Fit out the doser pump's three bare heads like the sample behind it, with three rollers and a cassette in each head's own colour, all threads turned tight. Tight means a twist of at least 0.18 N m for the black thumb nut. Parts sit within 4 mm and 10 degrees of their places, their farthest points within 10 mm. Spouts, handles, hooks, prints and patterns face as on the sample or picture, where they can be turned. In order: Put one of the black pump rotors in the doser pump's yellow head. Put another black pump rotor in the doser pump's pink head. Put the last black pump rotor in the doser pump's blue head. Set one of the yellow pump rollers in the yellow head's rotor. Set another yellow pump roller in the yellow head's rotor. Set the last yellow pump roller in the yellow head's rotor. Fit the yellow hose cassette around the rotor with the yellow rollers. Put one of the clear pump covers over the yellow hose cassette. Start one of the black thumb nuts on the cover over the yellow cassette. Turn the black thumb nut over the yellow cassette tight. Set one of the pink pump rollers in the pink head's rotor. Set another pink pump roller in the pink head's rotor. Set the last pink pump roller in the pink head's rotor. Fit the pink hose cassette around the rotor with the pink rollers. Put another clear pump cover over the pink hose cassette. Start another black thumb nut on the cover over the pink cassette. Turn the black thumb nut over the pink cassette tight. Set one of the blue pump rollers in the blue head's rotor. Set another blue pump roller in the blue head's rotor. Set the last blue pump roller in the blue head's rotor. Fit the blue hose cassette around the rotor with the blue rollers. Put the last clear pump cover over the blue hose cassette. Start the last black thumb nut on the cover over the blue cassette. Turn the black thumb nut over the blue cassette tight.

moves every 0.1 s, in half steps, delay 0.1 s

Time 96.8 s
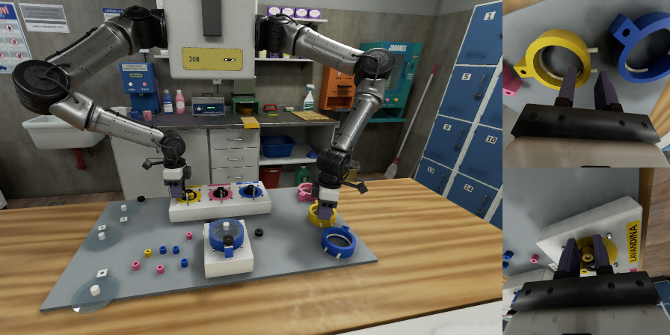C525 R439609422500600500499500600024e374520398 L560614402500600500475500403030e595508445

hold
R500490500
R500472500
R497460493500504500500
R497460481500508500500
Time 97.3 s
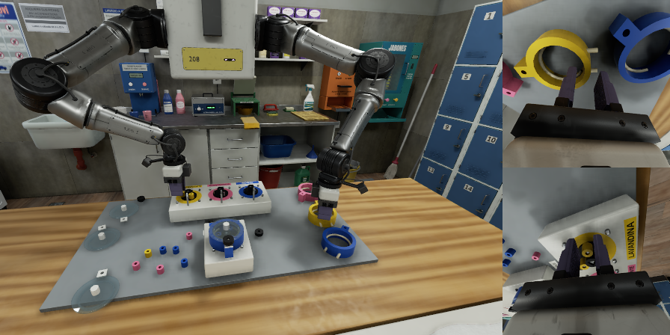C525 R439605422500600500500500600024e372518397 L560614402500600500475500403030e595508445

R493472460500516500507e483468493
R488488435500524500500e483470495
R483500414500532500500
R483510405500536500500
